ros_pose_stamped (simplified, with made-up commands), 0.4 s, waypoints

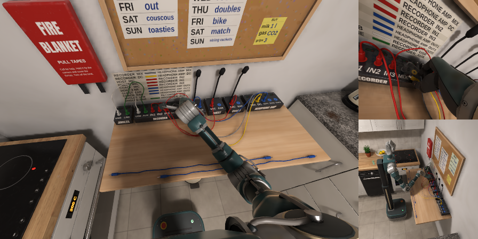R 610 -80 988, 26 9 -96, 93 -29 23, 1, tips 16 35 125, 16 58 126, 6 44 65, -10 42 58, -21 41 53. Base. Head -7 52. Camera 128 -12 1528, 62 -7 -78, -12 -99 0
pose: {position: {x: 0.6097, y: -0.0796, z: 0.9876}, orientation: {x: 0.790, y: 0.596, z: 0.134, w: 0.042}}
gripper: {position: 0.0008}
thumb: {thumb_x: 0.0158, thumb_y: 0.0351, thumb_z: 0.1249}
index: {index_x: 0.0158, index_y: 0.0575, index_z: 0.1260}
middle: {middle_x: 0.0063, middle_y: 0.0443, middle_z: 0.0654}
ring: {ring_x: -0.0100, ring_y: 0.0418, ring_z: 0.0582}
little: {little_x: -0.0215, little_y: 0.0408, little_z: 0.0528}
base: {forward: 0.0000, left: 0.0000, turn_left: 0.000}
head: {pan: -0.121, tilt: 0.900}

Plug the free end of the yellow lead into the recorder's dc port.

pose: {position: {x: 0.6096, y: -0.0794, z: 0.9879}, orientation: {x: 0.790, y: 0.596, z: 0.135, w: 0.043}}
gripper: {position: 0.0003}
thumb: {thumb_x: 0.0159, thumb_y: 0.0402, thumb_z: 0.1237}
index: {index_x: 0.0166, index_y: 0.0518, index_z: 0.1243}
middle: {middle_x: 0.0063, middle_y: 0.0443, middle_z: 0.0665}
ring: {ring_x: -0.0101, ring_y: 0.0416, ring_z: 0.0591}
little: {little_x: -0.0208, little_y: 0.0404, little_z: 0.0539}
